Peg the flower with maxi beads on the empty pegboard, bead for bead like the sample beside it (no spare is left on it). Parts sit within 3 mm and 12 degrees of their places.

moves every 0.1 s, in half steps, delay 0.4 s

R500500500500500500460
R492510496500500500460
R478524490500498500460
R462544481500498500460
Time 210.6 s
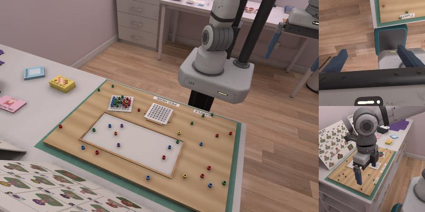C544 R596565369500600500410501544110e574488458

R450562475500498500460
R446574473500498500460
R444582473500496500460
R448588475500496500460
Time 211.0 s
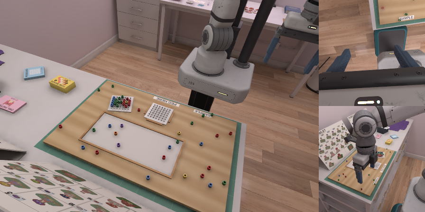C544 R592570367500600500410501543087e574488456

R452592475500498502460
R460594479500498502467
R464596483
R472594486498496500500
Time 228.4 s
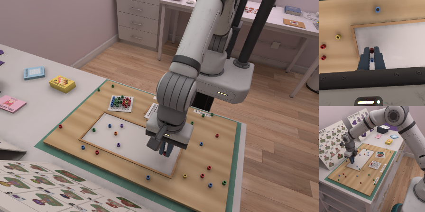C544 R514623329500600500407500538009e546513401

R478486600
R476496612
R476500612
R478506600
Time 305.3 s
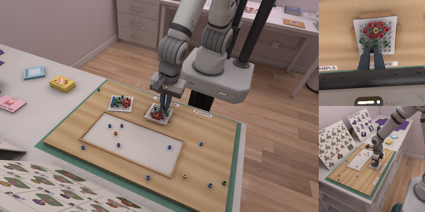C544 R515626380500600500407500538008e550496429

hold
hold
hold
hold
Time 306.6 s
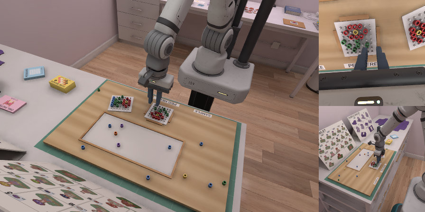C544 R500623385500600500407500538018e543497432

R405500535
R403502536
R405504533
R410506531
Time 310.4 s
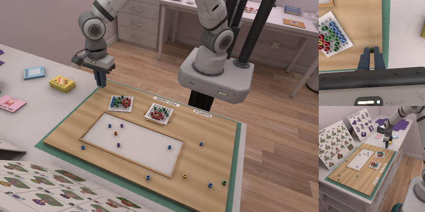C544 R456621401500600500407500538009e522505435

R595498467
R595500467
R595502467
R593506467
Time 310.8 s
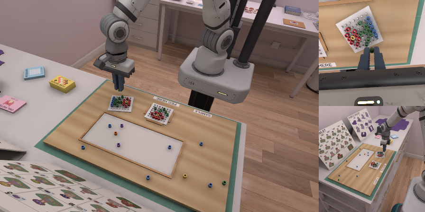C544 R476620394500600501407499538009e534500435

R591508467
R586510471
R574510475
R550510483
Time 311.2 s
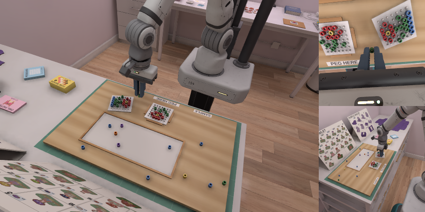C544 R496620387500600501407499538009e544496434

R530510490
R514512496
R504514498
R500514500
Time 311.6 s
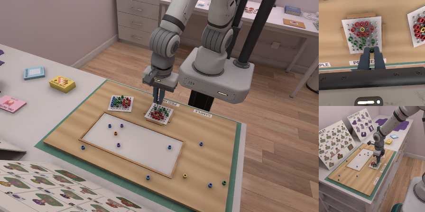C544 R511622382500600501407499538009e550495432

R500512500
R500508500
R500504498
R500502498
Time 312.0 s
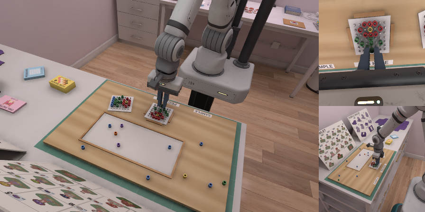C544 R512625381500600500407500538009e549496430

R502502498500500500509
hold
R500500500
hold
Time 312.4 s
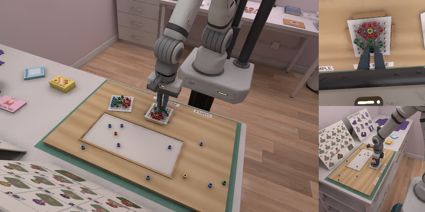C544 R512626381500600500407500538009e549496429

hold
hold
R512494482
R523488462
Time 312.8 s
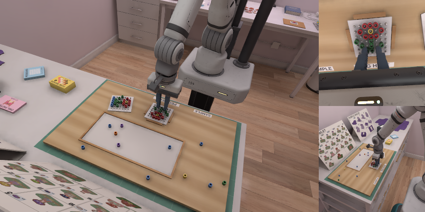C544 R512626381500600500407500538018e548496429

R539486437
R547488421
R555490413
R555490411498500500500
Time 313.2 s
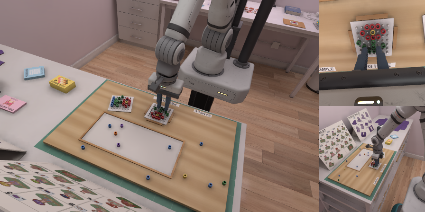C544 R515625377500600500407500538018e550496428

R555492413
R555494411
R555498411
R555498411
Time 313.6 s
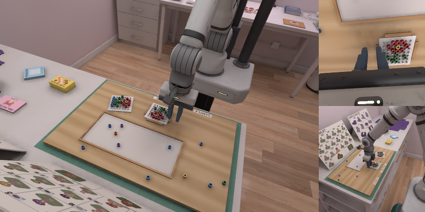C544 R525623360500600501407500538018e553499420

R555500411
R555500411
R555504411
R555506413
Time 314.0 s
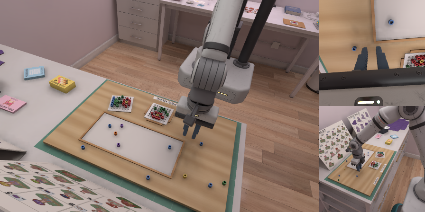C544 R536622342500600500407500538018e557503410

R551508419
R545508427
R533508445
R521508466
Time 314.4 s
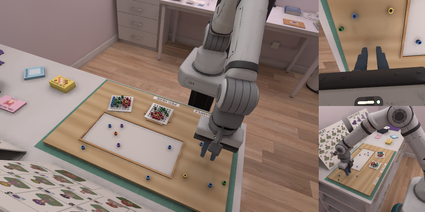C544 R548623323500600500407500538018e562511399

R510506484
hold
hold
hold
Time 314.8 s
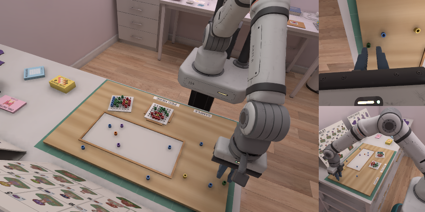C544 R555625312500600500407500538018e565518391

R500510500
R502518500
R502518500
R500510500
hold
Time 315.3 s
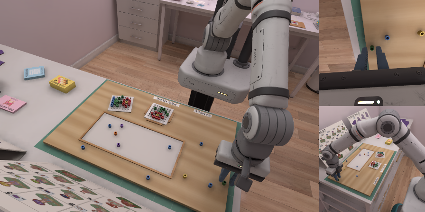C544 R556626311500600500407500538018e565518390

hold
R500498502500500500489
hold
hold
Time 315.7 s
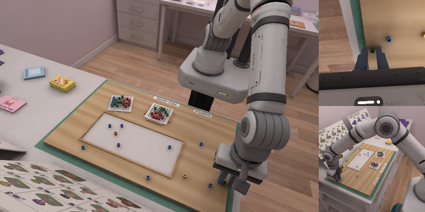C544 R556629311500600500407500538018e565519389

hold
hold
hold
R500496500
R500480500
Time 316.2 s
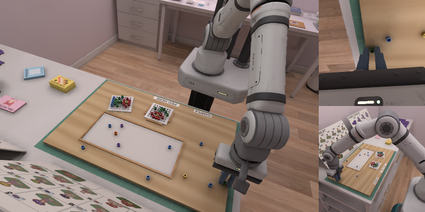C544 R556629311500600500407500538009e565519389

R500464500
R500470500
R500488500
hold
hold
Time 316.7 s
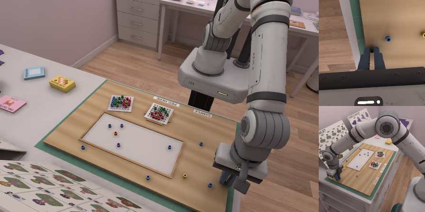C544 R556626311500600500407500538009e565518391

R488494520
R475488540
R457484567
R447488583
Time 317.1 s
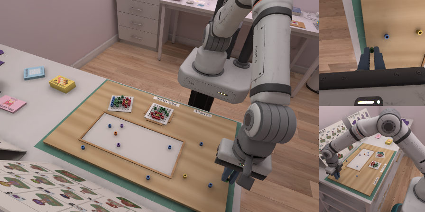C544 R556623311500600500407500538009e565517391

R441490591
R441492593
R441494593
R441496593
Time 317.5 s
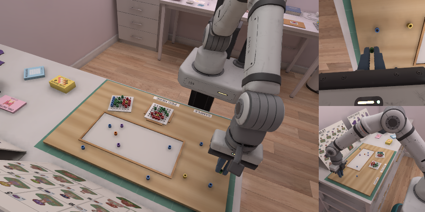C544 R549621321500600500407500538009e562510400

R439498591
R439500591
R441502591
R441504591
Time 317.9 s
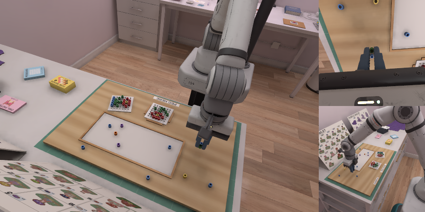C544 R537620340500600499407501538009e557502412

R441506593
R441506591
R447508583
R455510569
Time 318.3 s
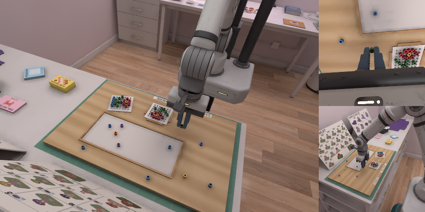C544 R525620359500600499407501538009e553498423

R467510549
R480510530
R492512514
R498512504
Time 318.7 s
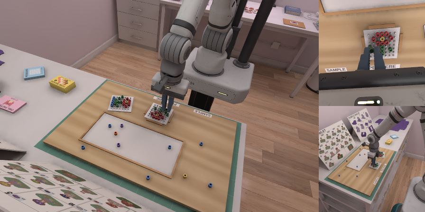C544 R514622377500600499407501538009e550495431

R500512500
R500512498
R500510500
R500506500
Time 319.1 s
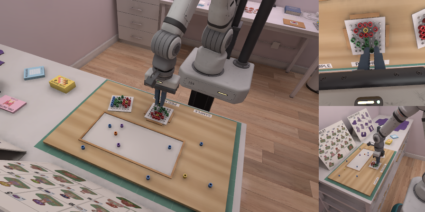C544 R510624382500600500407500538009e548496431

R502502500
R502502500500500500509
hold
hold
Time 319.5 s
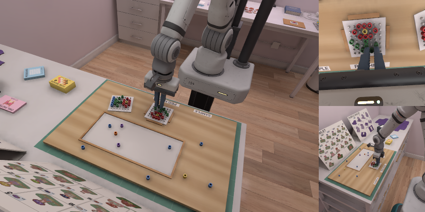C544 R510626382500600500407500538009e547496430

hold
hold
hold
R504492482
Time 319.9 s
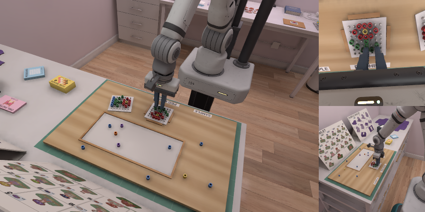C544 R510626382500600500407500538018e547496430

R507486460
R513482436
R515484420
R517488412
R519494410
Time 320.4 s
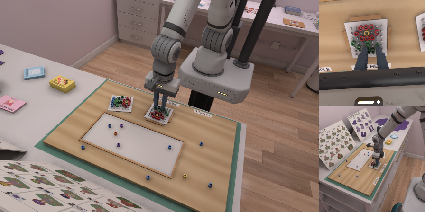C544 R511625378500600500407500538018e548497429

R519498408
R519500410
R517506416
R515510426
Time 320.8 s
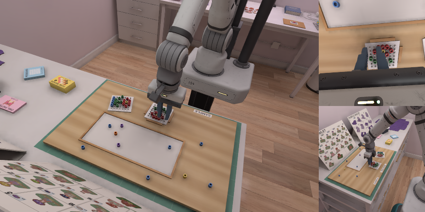C544 R514623361500600500407500538018e549500420

R511512444
R505510464
R502506484
hold
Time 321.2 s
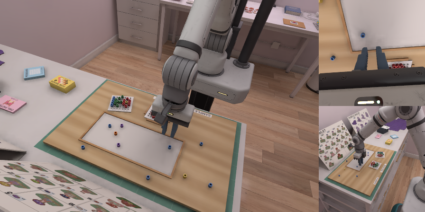C544 R518624344500600500407500538018e548506409

hold
hold
hold
R500510500
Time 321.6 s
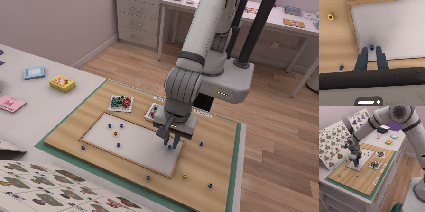C544 R518625339500600500407500538018e548509406

R500518500
R500518500
R500510500
hold
hold
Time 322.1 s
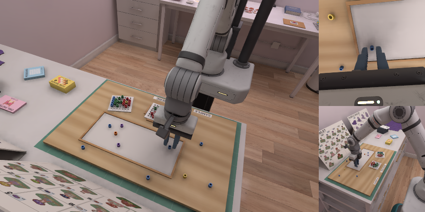C544 R518627339500600500407500538018e548509405

R500500500500500500490
hold
hold
hold
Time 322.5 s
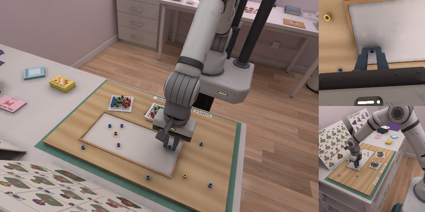C544 R518629339500600500407500538018e547510404

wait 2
R500496500500500500497
R500478502
R500462502
R500470500
R500488500
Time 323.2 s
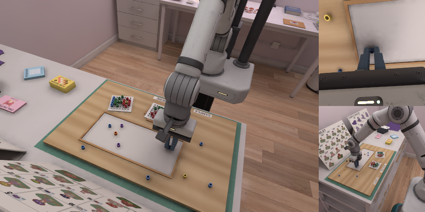C544 R518629339500600500407500538009e547510404

hold
hold
R500492520
R501486540
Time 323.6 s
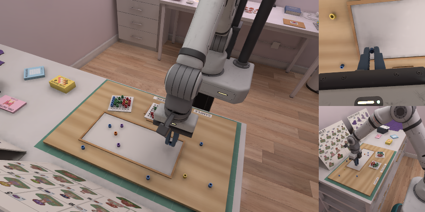C544 R518623339500600500407500538009e548508407

R499482566
R499486582
R499492592
R501496594
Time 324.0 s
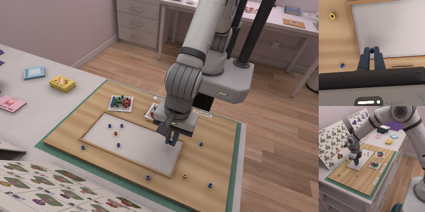C544 R518623341500600500407500538009e549506410

R499502592
R499506590
R499510584
R501510572
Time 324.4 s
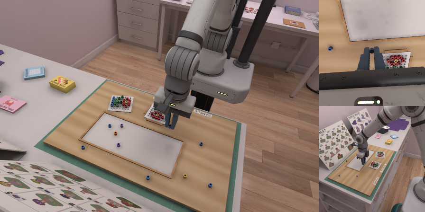C544 R518620358500600499407500538009e551499422

R501512548
R498512528
R498512512
R500512506
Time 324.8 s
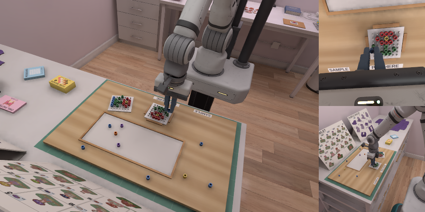C544 R518621376500600499407500538009e553494431

R500514500
R500512498
R500508498
R500504500
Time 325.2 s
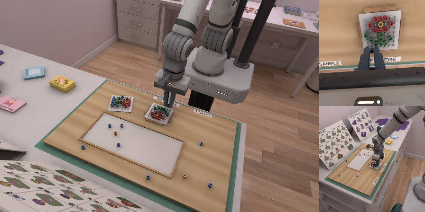C544 R518624381500600500407500538009e552494432

hold
R500502500500500500509
hold
hold
